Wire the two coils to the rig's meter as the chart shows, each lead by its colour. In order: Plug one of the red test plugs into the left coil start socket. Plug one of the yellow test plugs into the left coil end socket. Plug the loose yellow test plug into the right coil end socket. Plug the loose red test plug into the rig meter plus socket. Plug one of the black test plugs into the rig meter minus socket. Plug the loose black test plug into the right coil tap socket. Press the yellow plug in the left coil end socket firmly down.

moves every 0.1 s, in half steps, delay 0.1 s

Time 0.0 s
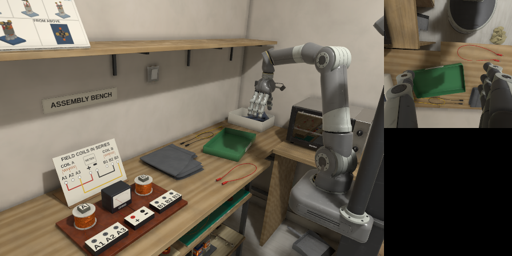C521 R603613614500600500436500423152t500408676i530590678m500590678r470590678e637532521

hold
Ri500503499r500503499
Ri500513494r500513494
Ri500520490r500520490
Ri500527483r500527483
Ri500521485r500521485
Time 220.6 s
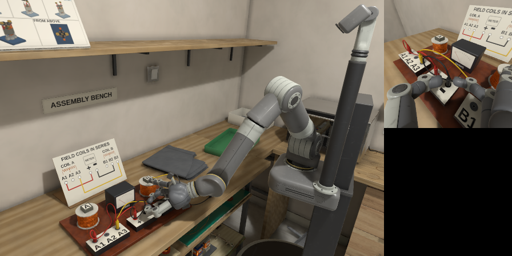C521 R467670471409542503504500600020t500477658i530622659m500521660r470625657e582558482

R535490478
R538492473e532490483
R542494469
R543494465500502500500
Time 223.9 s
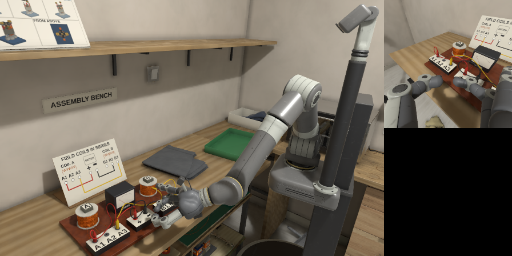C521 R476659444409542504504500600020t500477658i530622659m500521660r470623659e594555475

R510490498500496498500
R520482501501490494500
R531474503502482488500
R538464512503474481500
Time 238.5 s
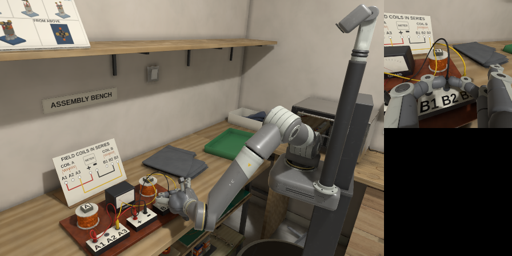C521 R484672494451526583586500550004t500483657i530603674m500510661r470595676e578580465

R502500500t500504498i500502499m500494497
Rt500499500i500501500m500501500
R500498502t500498500m500502500
R499496504495502497500t500496500m500504500
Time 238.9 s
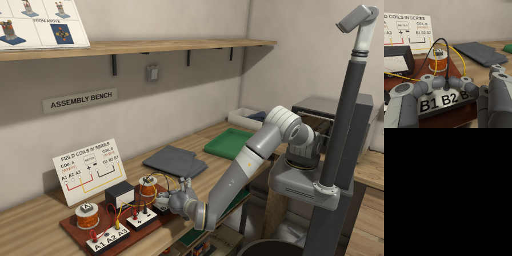C521 R485672494451526583586500551006t500482657i530603674m500511661r470595676e578580465

R495494507489506494500t500495500i500499500m500505500
R493492509485508492500i500511493m500507499r500514493
R495492507487506494500t500500501i500514491m500505499r500520489
R498494502491504497500i500517488m500502499
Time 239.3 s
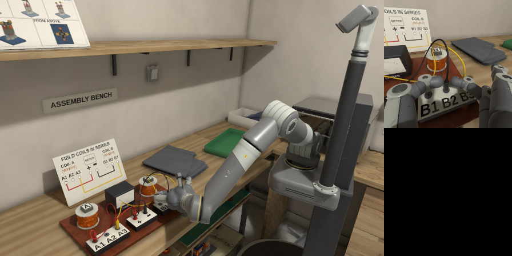C521 R484671496457536583589500546016t500478657i530611668m500518661r470606670e576576470

R500498500498500498500i500511491r500515490
Rt500501500r500512491
R500500502500500500500i500505496
Rr500504497
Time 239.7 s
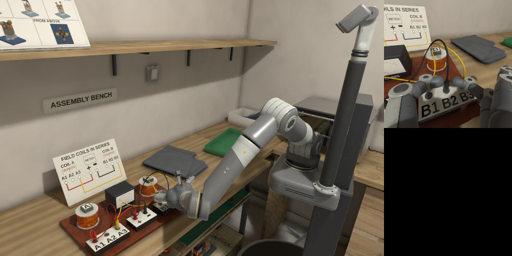C521 R484670496457538582589500546015t500479658i530619662m500518660r470622659e576575470

Ri500505496r500503497
Rt500505500i500503497m500495500r500502498
hold
Rt500505500m500495500
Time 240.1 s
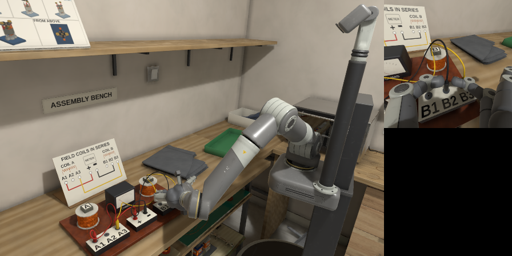C521 R484670496457538582589500546009t500482658i530622659m500515660r470624657e576575470

Rt500504500m500495500
R500500500t500498500m500495500
Rt500499500m500499500
Rt500505496i500502498m500492494r500497503
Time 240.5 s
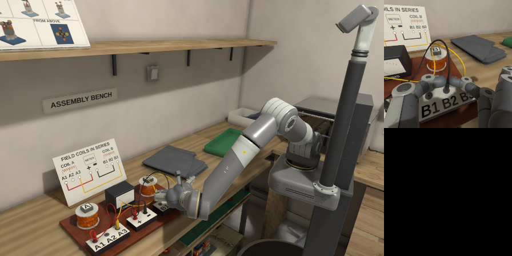C521 R484670496457538582589500546005t500483658i530621660m500511661r470625657e576575470

Rt500512493i500498501m500484489r500493506
Rt500515491i500494504m500479485r500493506
Rt500514492i500493505m500479486r500492506
R500502500t500511494i500495504m500483490r500492506
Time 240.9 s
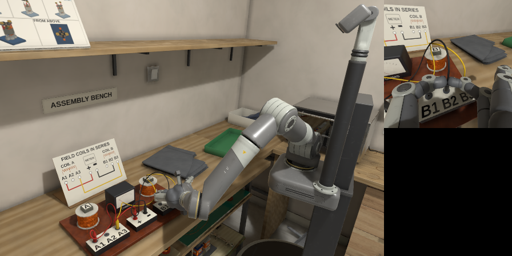C521 R484671496457538582589500546000t500486657i530611668m500509658r470617663e576575470

R500508500t500507497i500497502m500488494r500492506
R500514500m500489495r500492505
R502518500t500508496m500487493r500492505
R502518500t500510495m500484491r500492505
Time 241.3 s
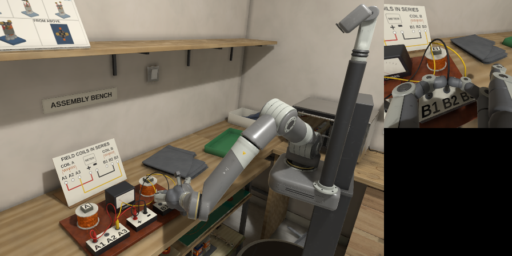C521 R483672496457537582589501546001t500486657i530605672m500510659r470607670e576576470

R502514500t500511494m500482489r500492504
R502508500t500513493m500480487
R502502500t500514492m500478486r500496502
R502500500r500496502
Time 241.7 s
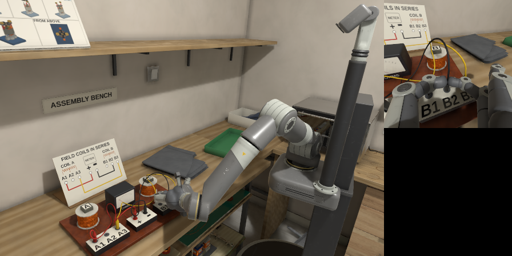C521 R483672496457538582589500546000t500486657i530604673m500509659r470599674e576576470

R502500500r500496502
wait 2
R502498500t500511494i500505496m500482489r500502499
Rt500498501m500499500r500513493
R500496500t500482507i500514490m500522508r500523486
R500496500t500475508i500522483m500531509r500521486
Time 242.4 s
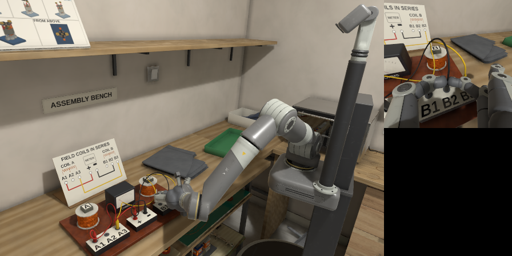C521 R484672496457538582589500546003t500484658i530604673m500511660r470603672e576576470

R502496498t500475507i500519485m500530508r500515489
R507496493498498500500t500485503m500515503r500510492
R514494488498498498500m500511502
R519488481495496497500i500504496m500507501
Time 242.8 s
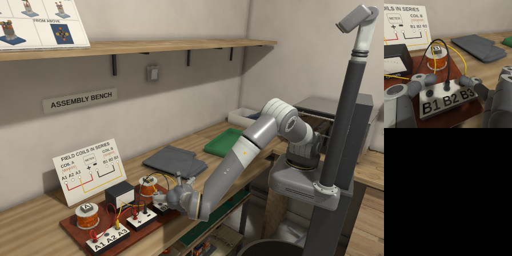C521 R485671494457538582588500547055t500460665i530622660m500539669r470624658e577574470

R525480469495494497500m500502500
R532470462493492497500i500504496m500498500
R538458459491490495500i500503497
R542448461491490495500t500499500
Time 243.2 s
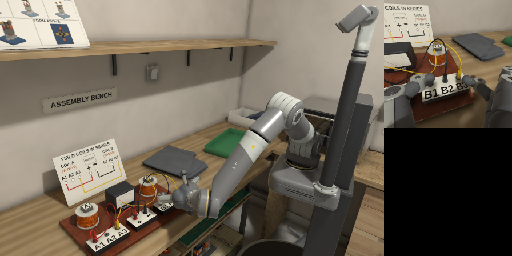C521 R491666487453543577586500552061t500458667i530622660m500542669r470625657e584565473

R544442460491490493500
R541440465493492493500
R532446472493492495500i500503497
R525456478493494495500
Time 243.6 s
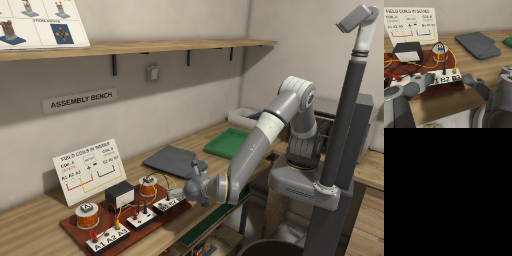C521 R500653479449550570581500558060t500458667i530621660m500541669r470625657e593553479

R518468485497496496500
R509480490498498498500i500503497
R503490495
Ri500503497
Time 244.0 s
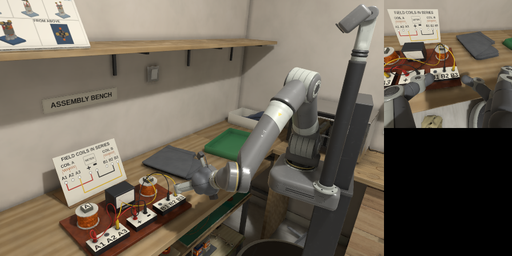C521 R503647475448553567579501561060t500457667i530619662m500541669r470625657e596549482

Ri500503497
Ri500506494
Rt500502498i500507494m500496494
R498498498500496498500t500512491m500488491
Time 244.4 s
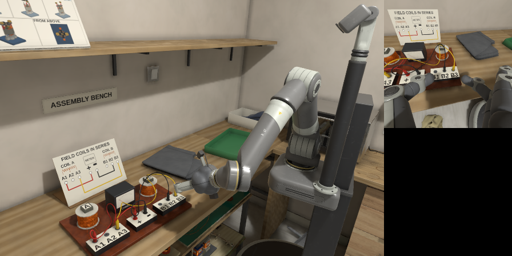C521 R503647475448553567579500561060t500457667i530618663m500541669r470625657e596549482

R493494493499490496500m500488492
R486490488497482496500m500490496
R479486485497474492500m500494499
R470480479496466488500t500502500
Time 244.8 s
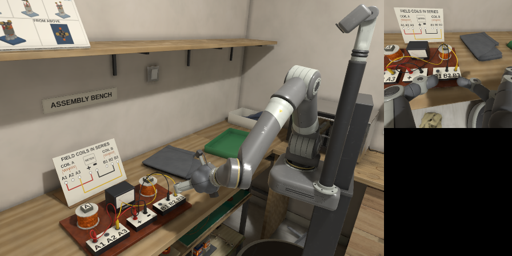C521 R500645473443556561573499569035t500469657i530624657m500527660r470625657e597546487

R461478474496458488500t500502501
R457478473496454487500t500503501
R455478471495452485500t500503501
R451478472497450482500
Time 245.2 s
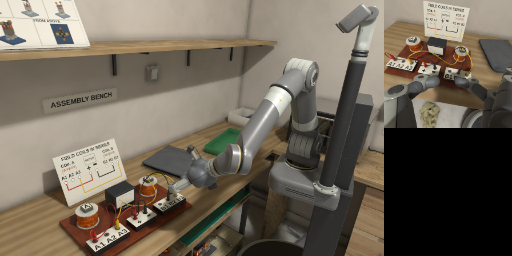C521 R492641467433563540547494588030t500471658i530625657m500525660r470625657e597541497

R447482472499448484500
R445484473499448484500
R445488475501450484500
R444490477502452486500
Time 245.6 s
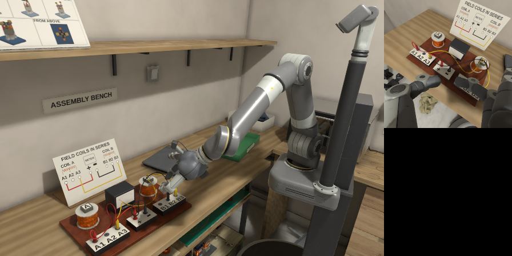C521 R480637460432572514510490599029t500473658i530625657m500525660r470625657e593540506

R444496479504454485500
R443500483506454487500
R441506483506452487500
R441514483508450487500
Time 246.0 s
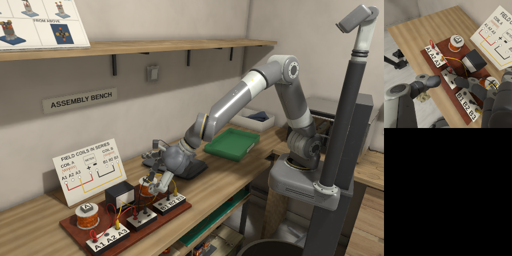C521 R467637455439579495474485595029t500473658i530625657m500525660r470625657e581544514

R439520488510450488500e414554555
R442530489509452490500e406570560
R444538493509456492500e406584558
R451548496507464493500e416588546
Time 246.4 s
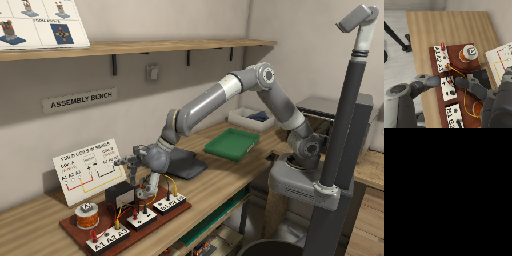C521 R455642451450585481440482578029t500473658i530625657m500525660r470625657e561559526

R457554497505472495500e429588534
R465556498504480497500e448574519
R473556498502488500500e466554504
R483548495
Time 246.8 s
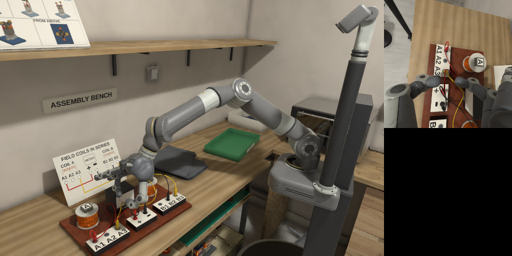C521 R446654451458588476425481563029t500473658i530625657m500525660r470625657e549576530

R489538496
R494526499
R496516501500500500500
R498508500
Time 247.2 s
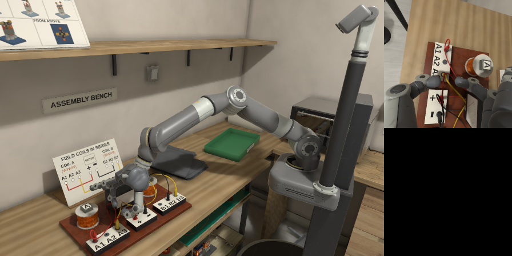C521 R444662450458588476424481562029t500473658i530625657m500525660r470625657e546580529

hold
hold
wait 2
R500506500t500499500m500499500
R498514498t500502499i500499501m500495498r500498501
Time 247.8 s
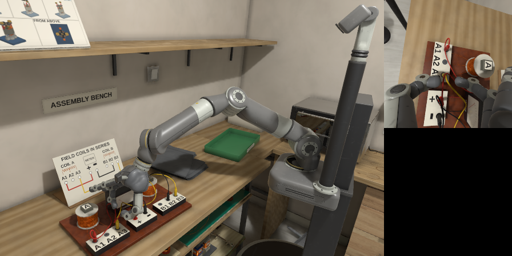C521 R443662450458588476424481562029t500473658i530625657m500525660r470625657e546580529

R495526497t500502500i500500499m500498500r500499500
R493532495t500503499i500499501m500495498r500499501
R493532495t500501500i500501499m500501501r500502499
R495526497t500502499i500501499m500496499r500498502
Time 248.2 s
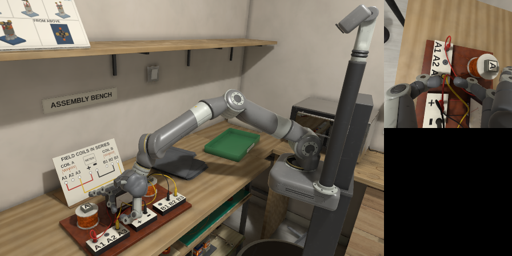C521 R442668449458588476424481562023t500475657i530622660m500521659r470624657e544584527

R496518499t500500501i500503497m500502501r500499500
R498512498r500501498
Rr500505496
Ri500504496r500505496
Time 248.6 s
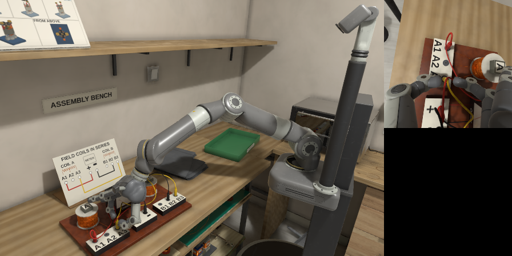C521 R441672449458588476424481562024t500475658i530622660m500522660r470620661e543586527

Rr500505496
hold
Rt500505499i500503497m500496500
Rm500495500
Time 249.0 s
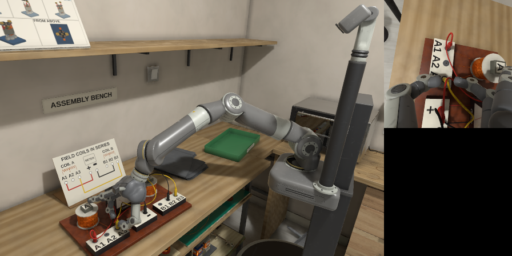C521 R441672449458588476424481562024t500475658i530622659m500522660r470624658e544586527

Rt500505500i500503497m500495500
Rt500504500m500495500
Rm500495500
Rt500503500m500495500
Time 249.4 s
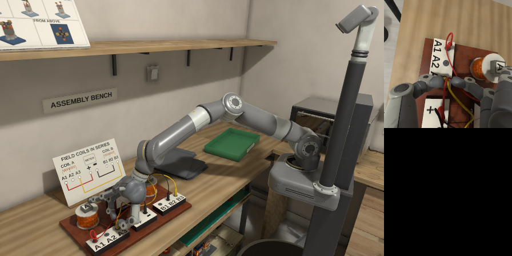C521 R441672449458588476424481562012t500480658i530621660m500516660r470623658e544586527

Rt500504500m500495500
Rt500501500m500495500
Rt500499499m500498500
Rt500506496i500502498m500491495r500499500
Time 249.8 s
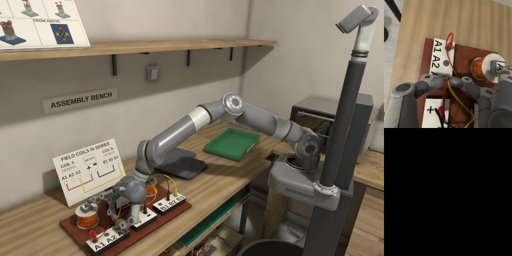C521 R441672449458588476424481562006t500482659i530621660m500512661r470623658e544586527

Rt500512493i500499501m500483489r500496503
Rt500516490i500495504m500477484r500493506
Rt500516491i500493506r500494505
R498504502i500492506r500495504
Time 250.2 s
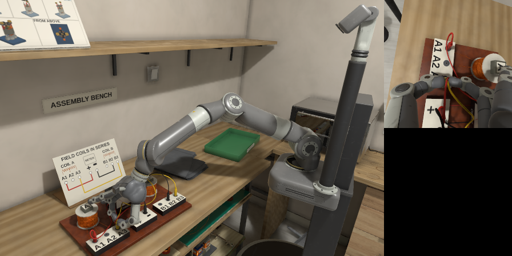C521 R441672448458588476424481562005t500482658i530617663m500510660r470615665e544586527

R498508502t500517490i500493505r500495503
R498516502r500496503
R498522502i500499501r500497502
R498524502r500495503
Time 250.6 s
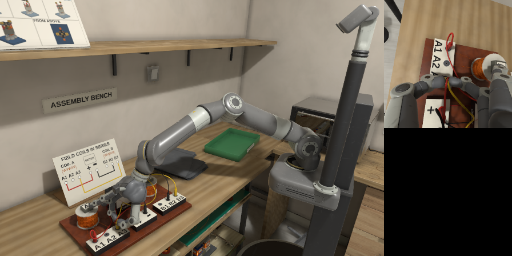C521 R441673448458587475424481562005t500483658i530607671m500511660r470610669e543587527

R498524502t500516491r500498501
Rr500498501
R498522502r500497502
R498512502
R498500502
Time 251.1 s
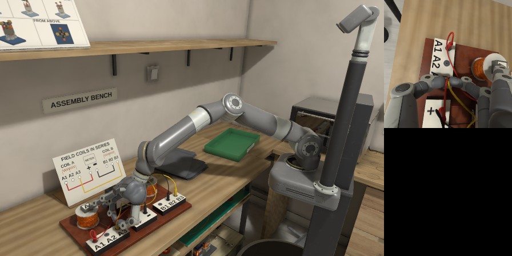C521 R441673448458587475424481562005t500483657i530608670m500511660r470605672e543587527

R498498502
Rm500476484r500501499
hold
Rr500500499
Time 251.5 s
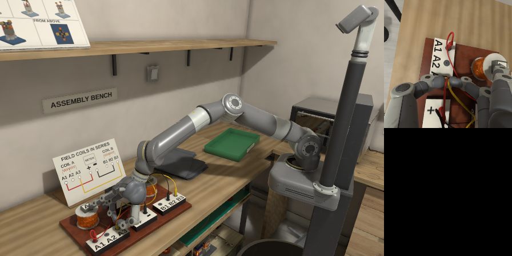C521 R441673449459588476424481562004t500483658i530608670m500511660r470604673e543587527

Rr500499501
Rt500508497i500504497m500487493r500504497
Rt500492503i500511491m500510504r500514490
Rt500477508i500510492m500528508
Ri500511491m500532509r500515488
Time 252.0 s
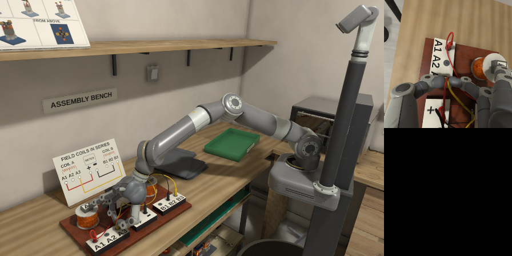C521 R441673449458588476424481562010t500480660i530614665m500514662r470611667e543587527

Rt500480505i500509493m500522505r500511492
Rt500491501m500508501
hold
Rt500499500
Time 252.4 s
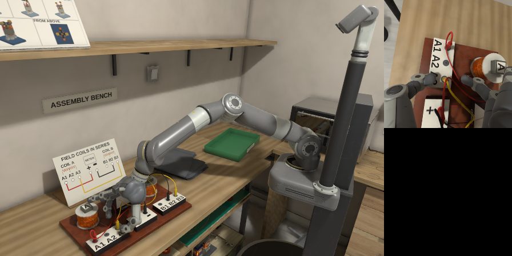C521 R441673449458588476424481562058t500459666i530625657m500540669r470625657e543587527

hold
hold
Rt500499500
R500498500
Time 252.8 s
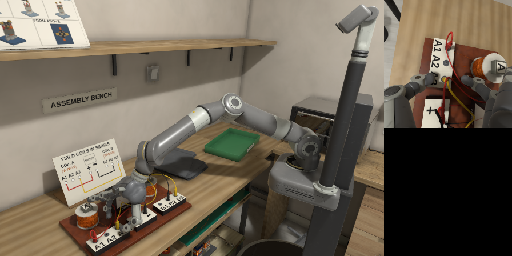C521 R441673449458588476424481562059t500458666i530625657m500540669r470625657e543587527

R502494502
R502488502
R504480501
R508470499
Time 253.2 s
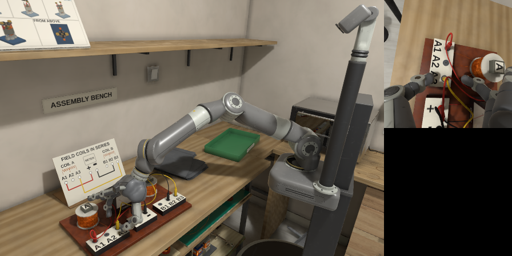C521 R442670449458588476424481562060t500457667i530625657m500540669r470625657e544585527

R514456498
R520444497
R527434492497500496500
R532428487495500495500e523458502
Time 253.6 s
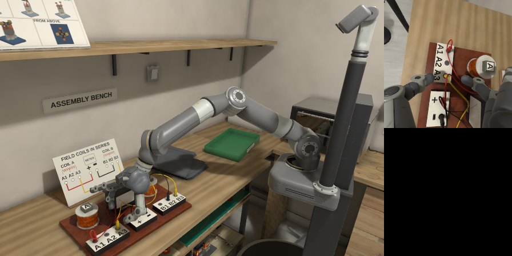C521 R446658448459588475424482562060t500457667i530625657m500540669r470625657e547578529

R540428481495500495500e519464507
R545430476497500494500e514476514
R539440479497500492500
R534452482495500493500
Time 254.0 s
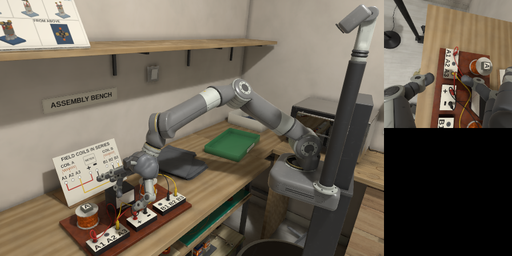C521 R455643443462588472424487563060t500457667i530625657m500540669r470625657e552571531

R526466486e504494510
R519478491e498502511
R508490497500500498500e497502505
hold
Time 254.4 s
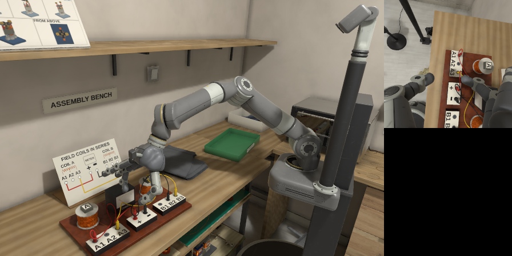C521 R459638441464589471423490563060t500457667i530625657m500540669r470625657e552570533

hold
hold
hold
hold
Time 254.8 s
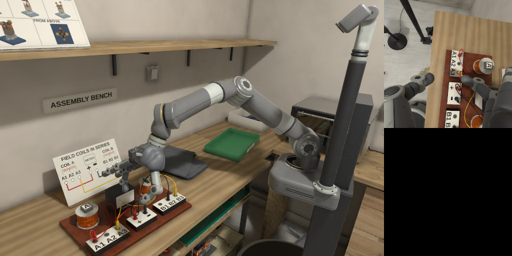C521 R459638441464589471423490563060t500457667i530625657m500540669r470625657e552570533

hold
hold
hold
hold
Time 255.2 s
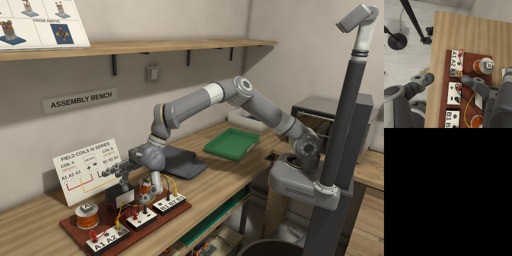C521 R459638441464589471423490563060t500457667i530625657m500540669r470625657e552570533

done
